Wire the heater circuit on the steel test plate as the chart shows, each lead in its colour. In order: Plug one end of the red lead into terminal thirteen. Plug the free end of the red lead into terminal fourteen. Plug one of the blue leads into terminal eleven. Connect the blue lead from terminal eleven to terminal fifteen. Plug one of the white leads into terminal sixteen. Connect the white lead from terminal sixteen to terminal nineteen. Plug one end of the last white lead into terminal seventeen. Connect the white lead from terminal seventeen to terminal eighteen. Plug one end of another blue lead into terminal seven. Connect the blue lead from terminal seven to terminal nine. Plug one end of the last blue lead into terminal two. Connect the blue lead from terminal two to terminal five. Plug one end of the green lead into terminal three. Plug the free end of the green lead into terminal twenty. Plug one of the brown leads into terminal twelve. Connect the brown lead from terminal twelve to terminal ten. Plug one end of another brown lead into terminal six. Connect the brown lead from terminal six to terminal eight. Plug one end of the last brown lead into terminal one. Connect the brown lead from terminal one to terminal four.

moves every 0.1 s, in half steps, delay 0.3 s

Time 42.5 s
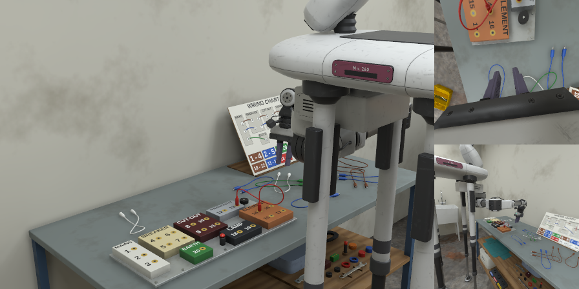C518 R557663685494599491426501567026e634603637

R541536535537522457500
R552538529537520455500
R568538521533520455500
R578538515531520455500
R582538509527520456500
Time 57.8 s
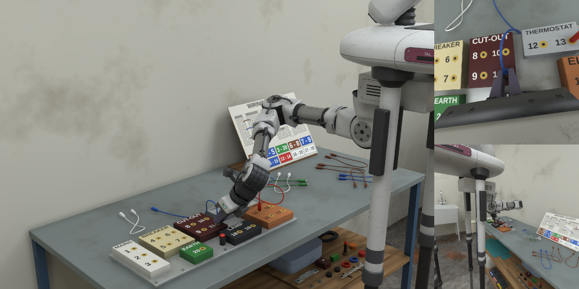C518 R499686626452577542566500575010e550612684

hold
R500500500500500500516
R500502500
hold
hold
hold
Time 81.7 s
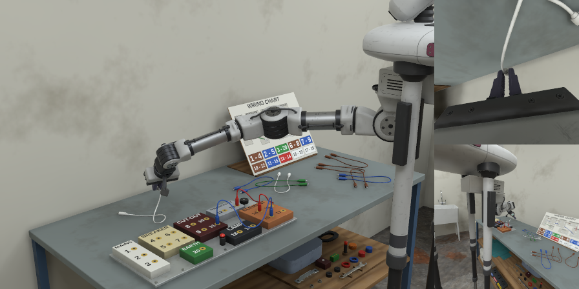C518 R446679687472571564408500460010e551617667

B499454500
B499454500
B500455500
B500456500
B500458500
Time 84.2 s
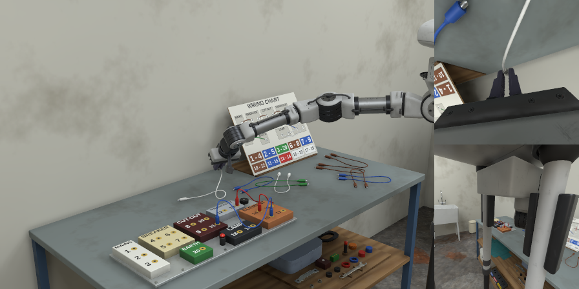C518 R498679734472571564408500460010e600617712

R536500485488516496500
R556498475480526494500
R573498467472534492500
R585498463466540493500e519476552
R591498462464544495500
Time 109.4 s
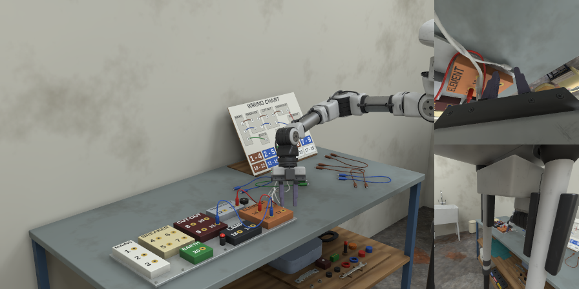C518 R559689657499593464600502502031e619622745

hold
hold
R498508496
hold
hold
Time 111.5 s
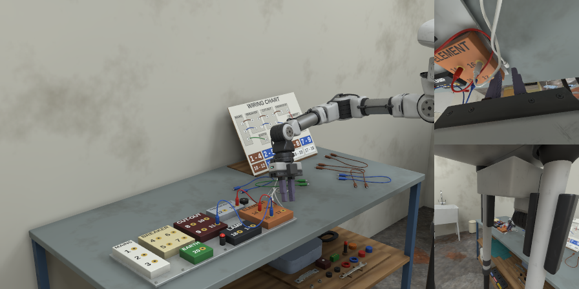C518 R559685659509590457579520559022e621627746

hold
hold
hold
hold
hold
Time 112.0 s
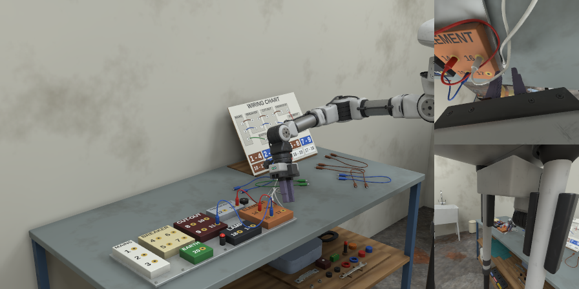C518 R559686660512590457568524569022e620627745

R500500502
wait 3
R502512494498502498500
R504526488496504496500
R504532486496504496500
R504526488498502496500
R504520490498502498500
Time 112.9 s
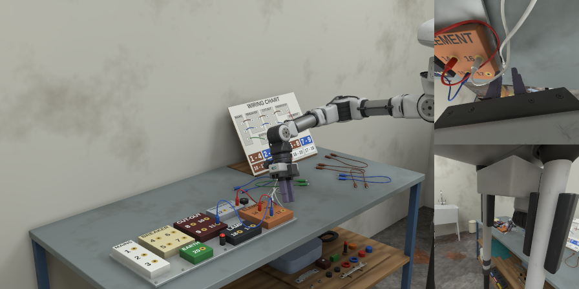C518 R560688659512589456569524569022e621630744

R502518492
R500510496
R500504498
hold
hold
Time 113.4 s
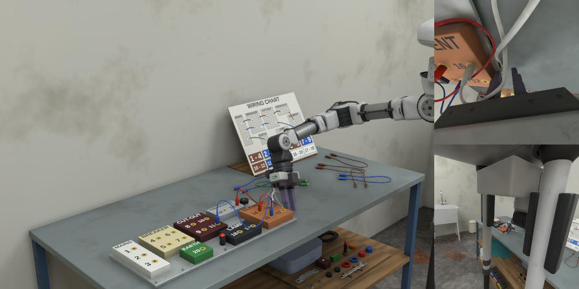C518 R560694656513588454571524567022e621633743

hold
hold
R502500500500500500478
R504500498
hold
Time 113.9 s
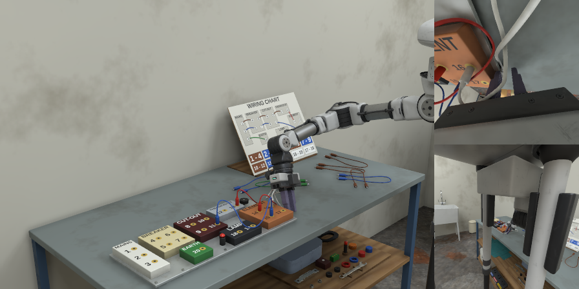C518 R560694656513588454571524567022e621633743

hold
hold
hold
hold
hold
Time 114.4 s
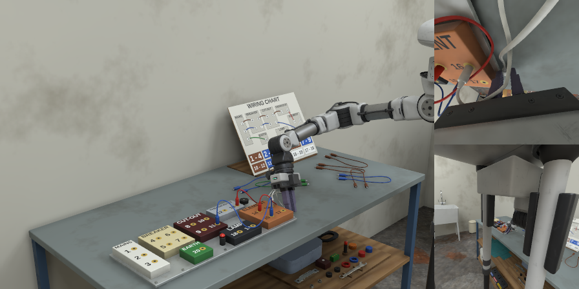C518 R561694656513588454571524567011e621633743

hold
hold
hold
R506498506504504494500
R510498510508508486500
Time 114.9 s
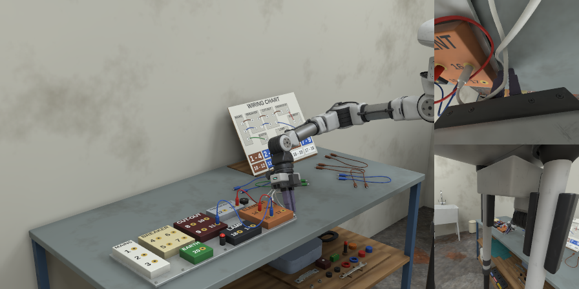C518 R561694656513588454571524567010e621633743

R512500510514510480500e482476488
R510500508516512476500e478476482
R508500506514512480500e480482482
R506500504510510484500e486490486
hold
R500500500502502496500
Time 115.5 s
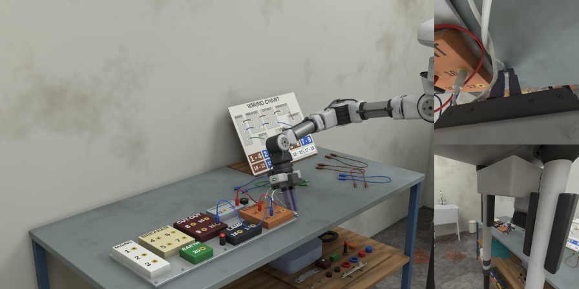C518 R563694658523590462578506562010e617629740

hold
hold
R500502500
R500502500500500500510
R500502500500500500507
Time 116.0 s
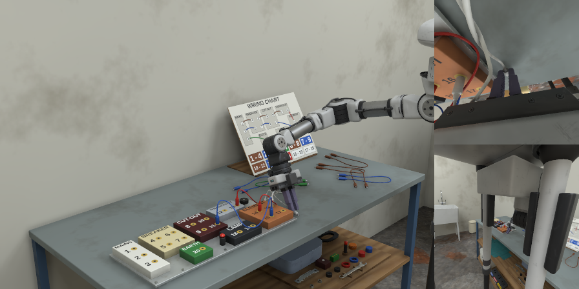C518 R564694659526590464581500559010e616628739

R500500500
hold
hold
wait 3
R504502498496492496500
R506502496492484494500
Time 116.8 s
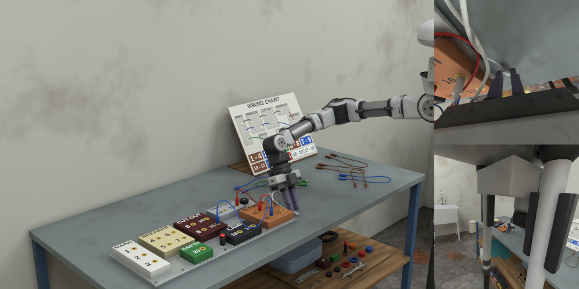C518 R564694659526590464581500559017e616628739

R506502494492482492500
R504500494492486494500
R504500496494492496500
R502502500498496498500
hold
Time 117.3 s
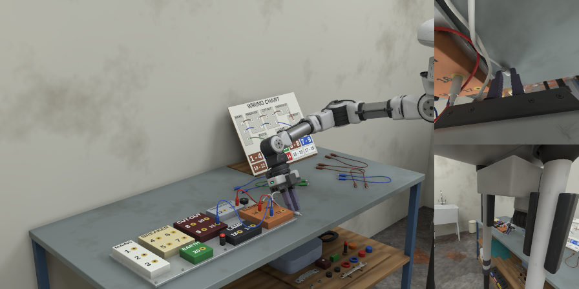C518 R565694658533587463574500567017e615631737

hold
hold
hold
R500502500500500498513
hold
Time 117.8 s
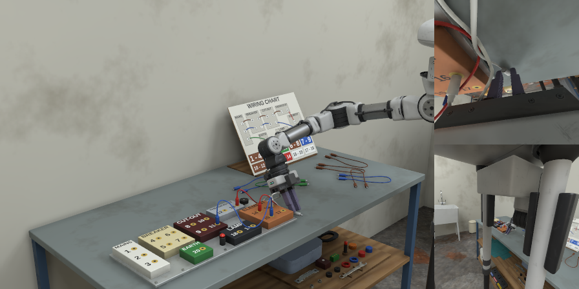C518 R565694658535586462573501569017e615631736

hold
R500500498
hold
hold
hold
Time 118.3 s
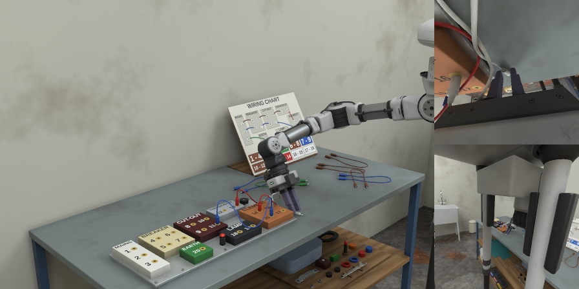C518 R565694658535586462573500569024e615631736

hold
R508502494
R514502490
R512502492
hold
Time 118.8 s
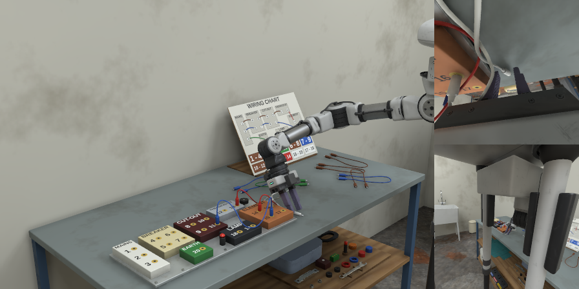C518 R565694657535585462573500569030e615631736

hold
hold
hold
hold
hold
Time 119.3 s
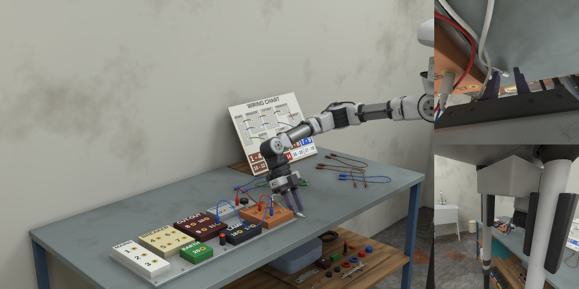C518 R567694656536585462573500569030e615632737

hold
hold
R502500496496500506500
R502498494492502512500e518502522
R502496494486506516500
R502494494482506518500
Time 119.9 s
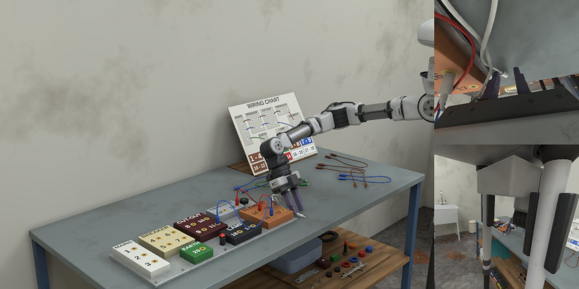C518 R567694656535585462573501569030e616632737

R502496494482506516500
R502498494488504512500
R502498496494502508500
hold
hold
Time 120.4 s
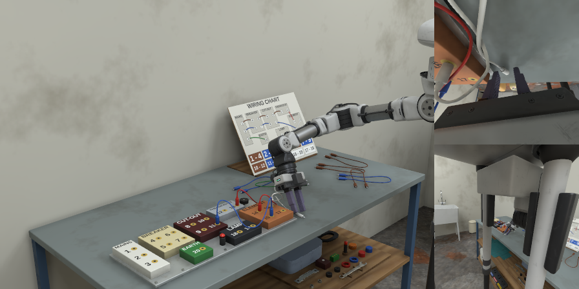C518 R568693655522583449574520564030e623636745

hold
R500502494
R502506488
hold
hold
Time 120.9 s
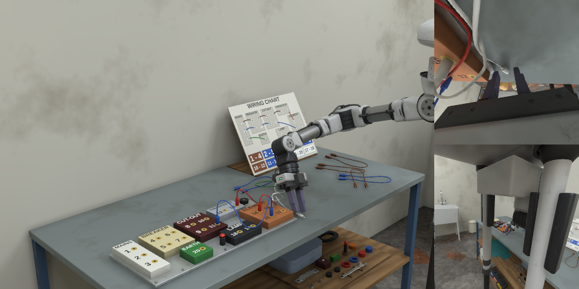C518 R568693654519583448574523563030e624637745

hold
R500500500500500500470
hold
hold
hold
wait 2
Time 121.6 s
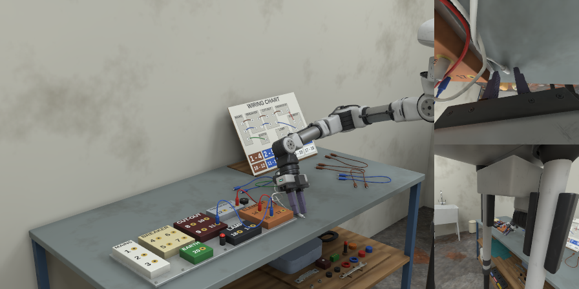C518 R568694653519583448574522563026e624637745

hold
hold
R504482500502500500500e496482504
R506466500508500500500
R508454498518500500500
R510452496528500500500
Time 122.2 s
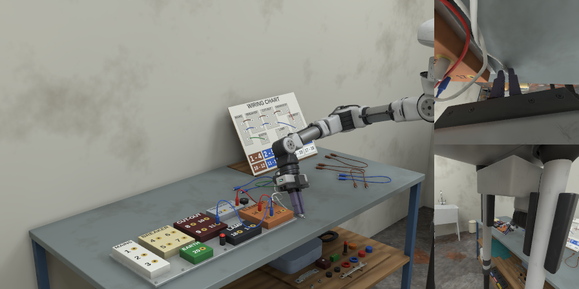C518 R568694653520583448574522563010e623636745

R508456494536500503500
R508462494538500503500
R506472496532500503500e467434467
R504480498522500500500
R502490498512500500500
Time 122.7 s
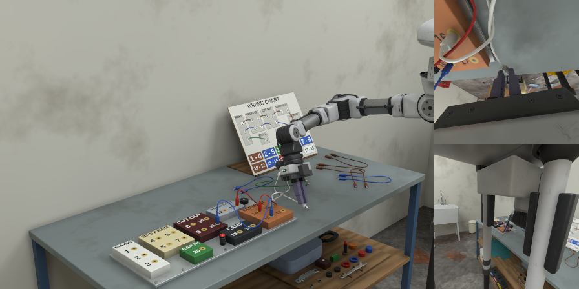C518 R570682652518593468574509567010e616620741

hold
hold
hold
hold
R500480500
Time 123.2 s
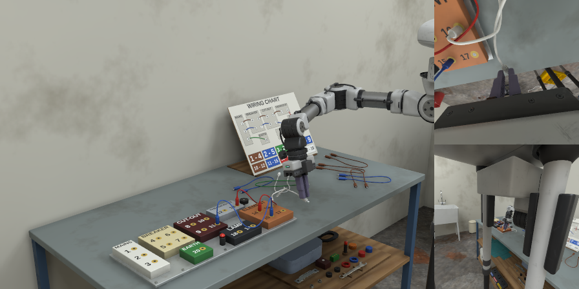C518 R571679652517597481574500567010e612613737

R498456498
R480438486510498508500
R460434471522498518500e471432449
R439440457532498527500e459420417
R425452449535496533500e456428393
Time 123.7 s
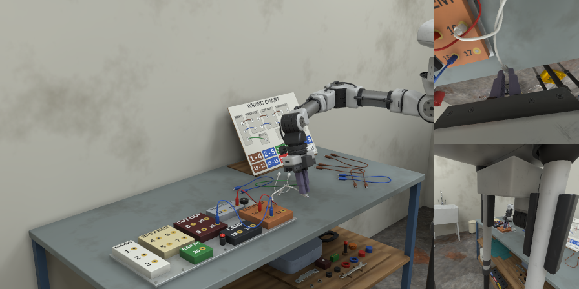C518 R570671651515597483574500567010e611609736

R417466443539496537500e460440379
R415474441541496539500e468452373
R415478443541496541500e474466368
R415478443541496541500e484478366
R415470443539496541500e492488366
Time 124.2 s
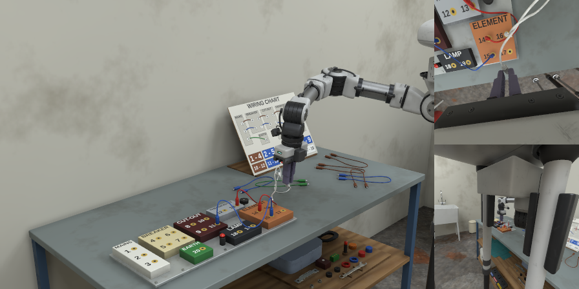C518 R551659637486598515572499569009e601592708

R419474445537496539500e500500370
R435520457531496531500e502528394
R454578471522498522500e497560420
R474612488512498514500e495570450
R490612496506498506500e496566472
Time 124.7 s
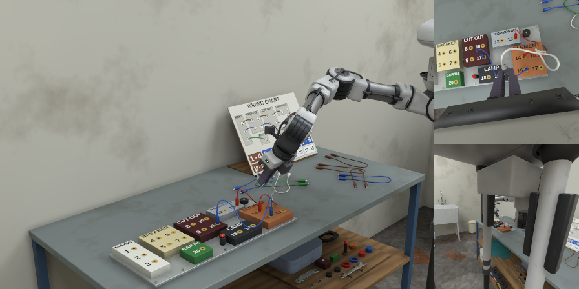C518 R530654622456578544570500571009e599591674

R498590500e498552484
R500562500
R500532502
R500512502500500500500
hold
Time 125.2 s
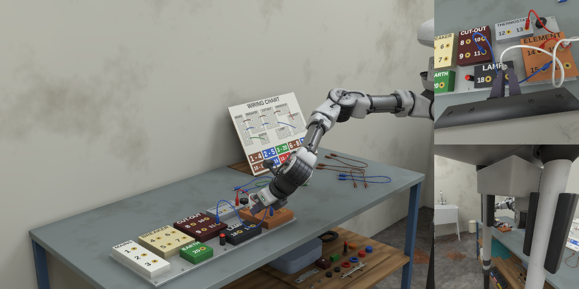C518 R526678620451573548570500572009e599606666

hold
hold
R500500498494500506500
R500502498488500514500
R498502498484500518500
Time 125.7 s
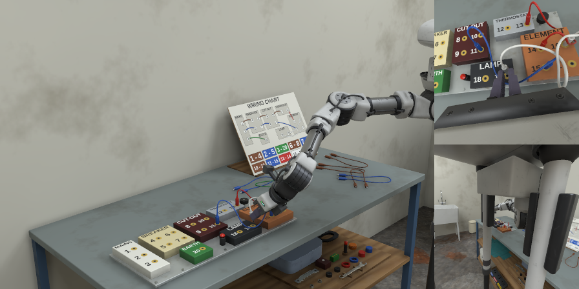C518 R526680620451573548570500572009e599607666

R498504498484500516500
R498506500488500510500
R500510500494500506500
R500512500
R500512500
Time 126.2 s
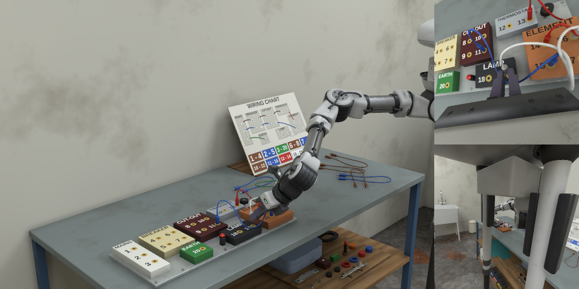C518 R526680620442571539569517571009e597606673

R500516500e500506494
R500520500e500508492
R500526500498498496500e500508498
R500534500
R500534500
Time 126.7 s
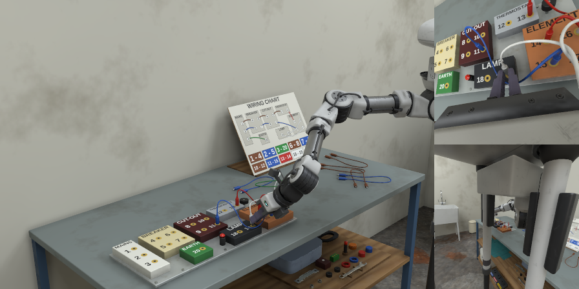C518 R526683620441570539569519570009e597607672

R498502500500500500500
hold
hold
hold
hold
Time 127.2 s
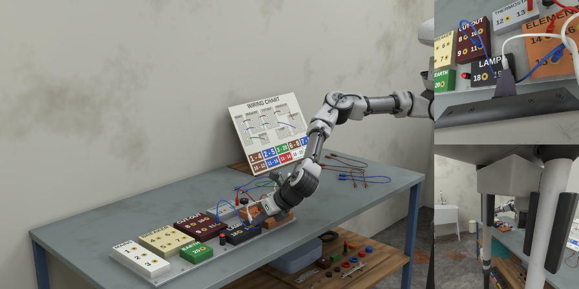C518 R526685620441571539568518571000e597608672

R498500500500500498526
R502492496500500496500
R508480494502500492500
R514474492504498484500
R516474490506498478500
R514482490506500478500
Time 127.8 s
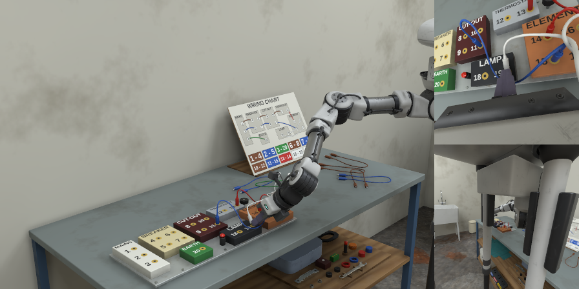C518 R527684619444573539569515571000e597607672

R510488492506500482500
R506494496504500488500
hold
hold
hold
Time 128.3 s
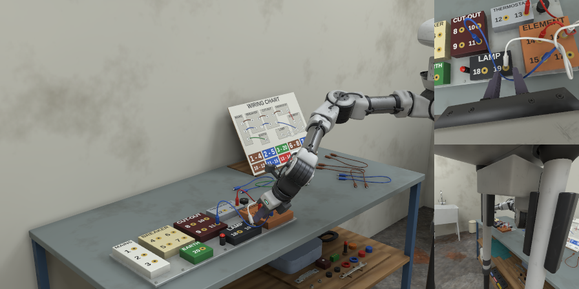C518 R530679617456579542569500572026e598606668

hold
hold
R500500498
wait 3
R496500504492504496496e498496506
R494500508482512492500
R488496516470520485500
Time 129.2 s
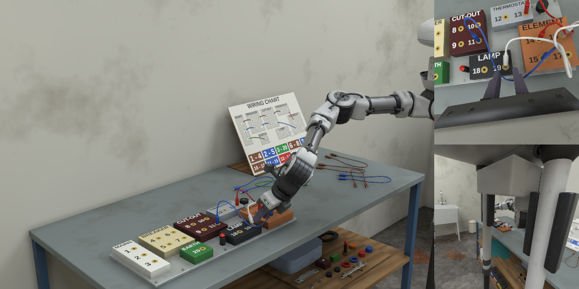C518 R530679617456579542569500572026e598606668

R486498520462526479500
R484496520458528477500
R486496516458528479500e495510540
R488496512468522483500
R490496510478516490500
